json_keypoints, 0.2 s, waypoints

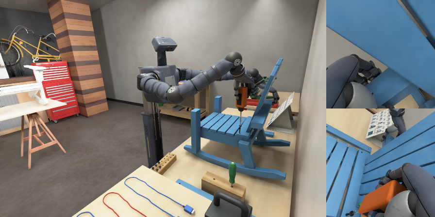R 632 -85 438, 1 -1 -100, 29 96 0, 36, tips 15 21 124, 21 71 125, 4 72 125, -12 71 122, -27 68 109. L 737 238 330, 4 0 -100, -99 9 -4, 44, tips 16 -17 124, 21 -76 126, 4 -75 125, -13 -74 122, -28 -86 110. Base. Camera 825 -990 664, -60 74 -30, 79 61 -7
{"right": {"points": [630.9, -84.5, 557.9, 624.2, -112.0, 437.9, 640.5, -58.6, 437.8], "thumb": [15.1, 20.7, 124.0], "index": [21.0, 71.4, 125.2], "middle": [4.0, 71.5, 124.8], "ring": [-11.7, 71.3, 121.9], "little": [-27.5, 68.0, 109.3]}, "left": {"points": [731.2, 237.6, 449.4, 704.9, 240.5, 328.2, 768.1, 234.6, 331.0], "thumb": [15.7, -16.8, 124.4], "index": [20.8, -75.5, 125.7], "middle": [3.8, -75.1, 125.0], "ring": [-13.0, -73.9, 121.8], "little": [-27.7, -86.4, 110.1]}, "base": [0.0, 0.0, 0.000]}

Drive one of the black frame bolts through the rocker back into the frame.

{"right": {"points": [632.2, -86.0, 564.3, 626.9, -106.6, 444.4, 639.1, -67.1, 444.2], "thumb": [18.1, 56.7, 111.9], "index": [20.3, 51.3, 119.3], "middle": [4.3, 61.6, 121.9], "ring": [-11.3, 66.5, 120.9], "little": [-27.4, 67.9, 109.2]}, "left": {"points": [729.5, 234.1, 452.5, 711.8, 236.3, 331.4, 759.9, 231.3, 334.0], "thumb": [17.4, -60.7, 108.2], "index": [20.6, -47.4, 116.7], "middle": [5.0, -63.2, 121.9], "ring": [-12.5, -66.5, 120.1], "little": [-27.9, -87.8, 109.4]}}
